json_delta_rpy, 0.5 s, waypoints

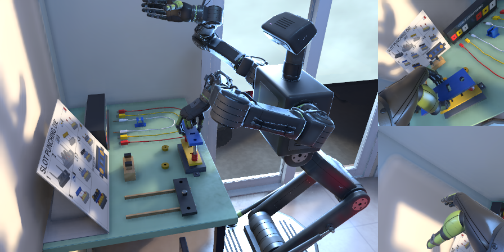R 469 -207 564, 85 51 17, 51 -86 2, 96, tips 15 -12 123, 21 106 124, 4 106 125, -13 107 122, -28 104 102. L 377 -42 139, 0 2 -100, -100 -1 0, 43, tips 15 -16 124, 24 -75 126, 7 -75 126, -10 -43 56, -22 -42 51. Camera 608 1001 815, -18 -83 -52, -98 21 0

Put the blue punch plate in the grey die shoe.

{"right": {"position": {"x": -0.2, "y": 0.6, "z": 0.2}}, "left": {"position": {"x": -0.5, "y": 0.0, "z": -24.6}, "rotation": {"roll": -0.1, "pitch": 0.0, "yaw": 0.0}, "grip": 0.30, "thumb": {"thumb_x": 3.9, "thumb_y": -42.2, "thumb_z": -15.1}, "index": {"index_x": -2.3, "index_y": 22.0, "index_z": -6.2}, "middle": {"middle_x": -1.0, "middle_y": 21.5, "middle_z": -7.6}, "ring": {"ring_x": -0.2, "ring_y": -0.3, "ring_z": -0.4}, "little": {"little_x": 0.4, "little_y": 0.0, "little_z": 0.0}}}
